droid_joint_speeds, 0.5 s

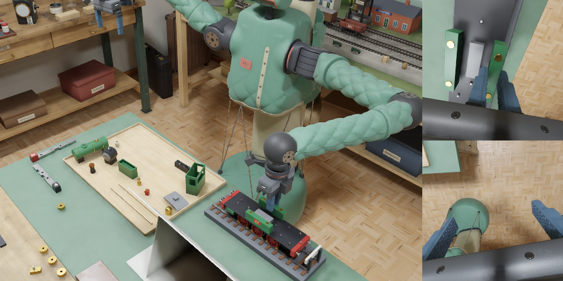R joints -5 118 29 115 -55 96 -145, 558 -449 330, 0 0 -100, 0 -100 0, 110. L joints 109 60 -102 87 -81 94 -71, 829 505 121, 0 0 -100, -99 12 0, 15. Torso joints 467. Base. Camera 1679 924 1047, -64 -49 -60, -61 79 1

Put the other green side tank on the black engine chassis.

[0.00, 0.00, 0.00, 0.00, 0.00, 0.00, 0.00, 0.00, -0.03, 0.00, -0.01, 0.00, -0.01, -0.01, 0.00, 1.00, 0.000, 0.000, 0.000, 0.000]
